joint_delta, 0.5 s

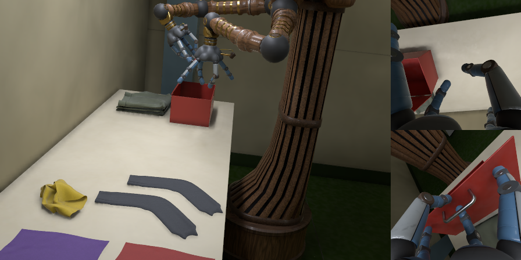R joints 19 81 -90 89 119 -102 75, 514 30 336, -64 0 -77, 77 -1 -64, 21, tips 0 -27 180, 115 0 177, 0 13 181, -115 0 177. L joints 88 76 -97 144 76 -97 4, 403 353 276, -1 0 -100, -61 79 0, 45, tips 0 32 179, 146 0 158, 0 -32 179, -146 0 158. Torso joints 453. Base. Camera 308 2258 739, 6 -94 -35, -99 -10 9

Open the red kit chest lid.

R503507502511489508505485t500520491i500500500m500457466r500500500 L488507485489490519724500 B500500500
